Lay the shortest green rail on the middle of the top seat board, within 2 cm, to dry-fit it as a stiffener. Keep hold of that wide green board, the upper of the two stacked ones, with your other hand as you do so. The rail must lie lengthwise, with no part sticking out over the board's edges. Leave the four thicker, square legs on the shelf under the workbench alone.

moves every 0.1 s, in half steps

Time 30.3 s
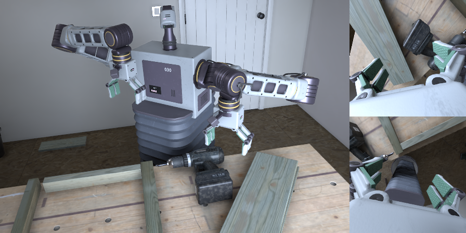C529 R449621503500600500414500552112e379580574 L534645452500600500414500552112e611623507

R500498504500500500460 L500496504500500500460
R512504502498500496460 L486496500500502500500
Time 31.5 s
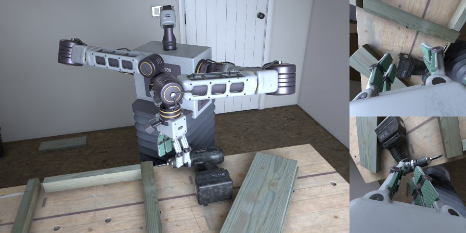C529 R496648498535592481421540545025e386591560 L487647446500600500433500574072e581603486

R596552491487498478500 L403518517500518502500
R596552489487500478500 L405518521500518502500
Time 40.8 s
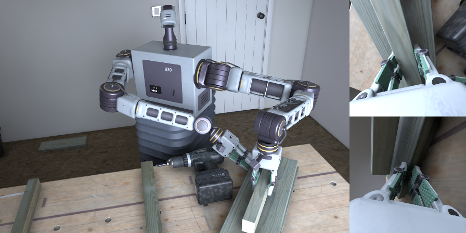C529 R561689485574556462450583525016e425636539 L562679441500600500411500546035e620637523

R500514502502500504500 L498516502
L500510502
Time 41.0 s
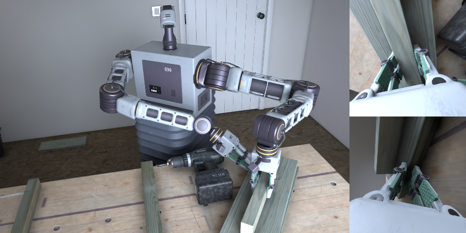C529 R561689485574556462450583525016e425636539 L562681441500600500412500547035e620637523

L502506502
hold
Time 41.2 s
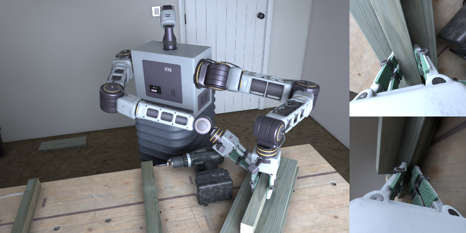C529 R561689485574556462450583525016e425636539 L562682441500600500412500547035e620637523

hold
L500502502500500500529
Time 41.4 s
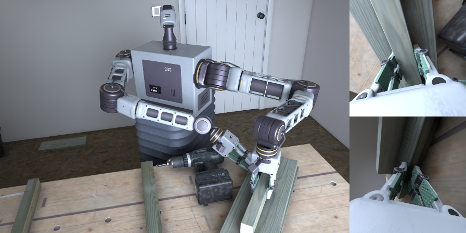C529 R561689485574556462450583525016e425636539 L562682441499600500412500547035e620637523

L500500502
L500498502
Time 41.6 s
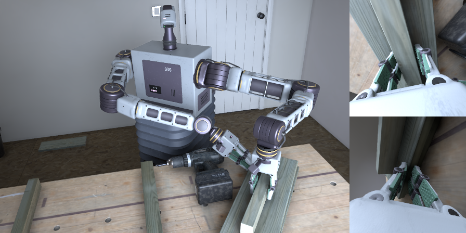C529 R561689485574556462450583525016e425636539 L562682441499600500412499547050e620637523

L500492502
L500478502
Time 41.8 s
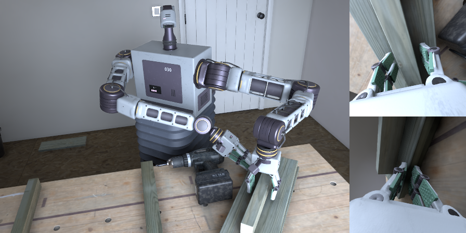C529 R561689485574556462450583525016e425636539 L562682441499600500412500547065e620637523

R500512504502500504506 L500460502
R498508504 L500436502
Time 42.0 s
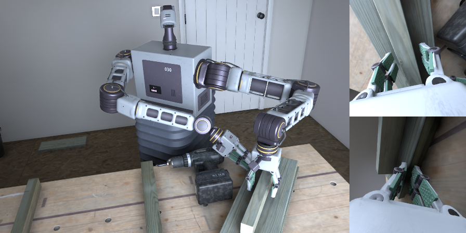C529 R561689485574556462450583525016e425636539 L562678441499600500412500547065e620637523

R496498506502500504518 L500416502500500498520e491494480
R486486510 L500412504
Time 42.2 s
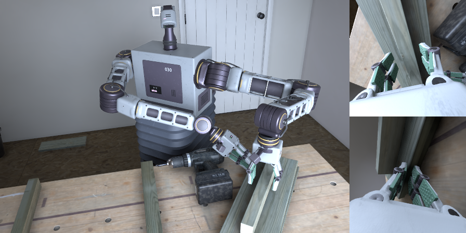C529 R561689485573557462450582526015e425636539 L562669440500600500412500547067e619636521

R473470515502500502540 L498418504500500500500
R461448523500500500540 L496432504
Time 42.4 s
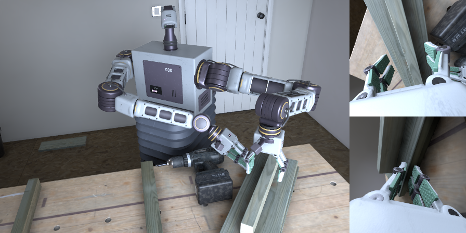C529 R559686486573557462449582526024e422634539 L563661440500600500412500547084e618635519

R455438528500500500540 L498448504
R459442527500500500532 L498466504
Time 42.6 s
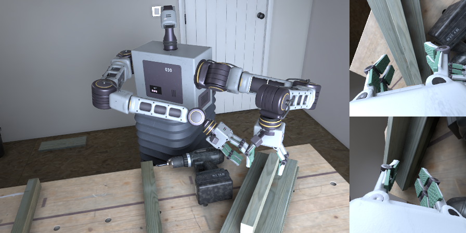C529 R554680489573557462449582526056e416630540 L562655441500600500412500547085e617634518

R471454521 L500478504
R486474512 L502490502
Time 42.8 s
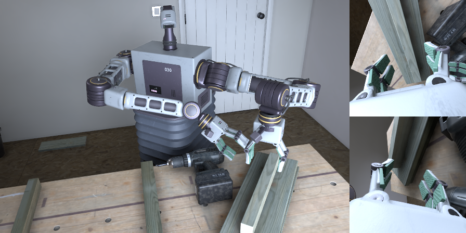C529 R550675491573557462449582526074e412628540 L562653441500600500412500547085e617633517

L502494502
hold
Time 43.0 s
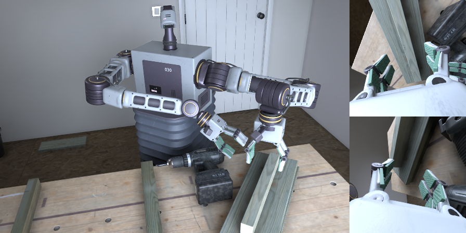C529 R550674491573557462449582526074e411627541 L562652441500600500412500547085e617633517

hold
hold
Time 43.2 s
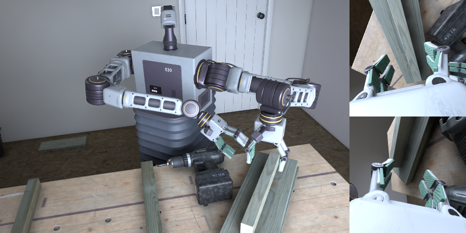C529 R550674491573557462449582526074e411627541 L562652440500600500412500547085e617633517

hold
hold
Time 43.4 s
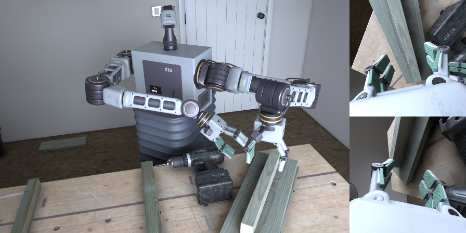C529 R550674491573557462449582526074e411627541 L562652441500600500412500547085e617633517

hold
hold
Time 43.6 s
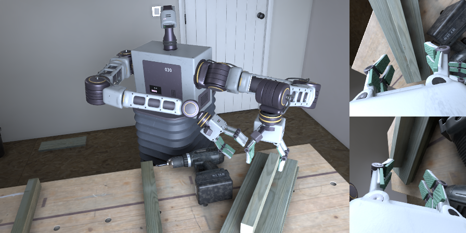C529 R550674491573557462449582526074e411627541 L562652441500600500412500547085e617633517

hold
hold
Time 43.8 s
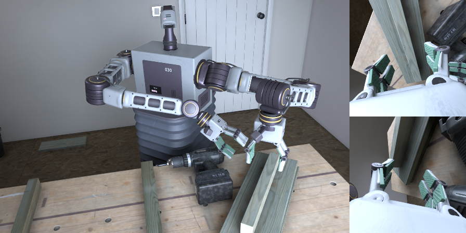C529 R550674491573557462449582526074e411627541 L562652441500600500412500547085e617633517

hold
hold
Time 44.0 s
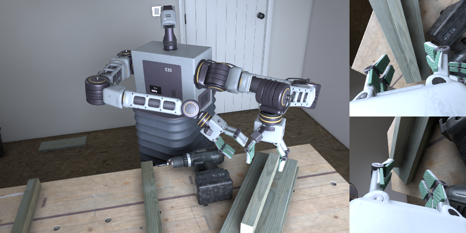C529 R550674491573557462449582526074e411627541 L562652441500600500412500547085e617633517

done
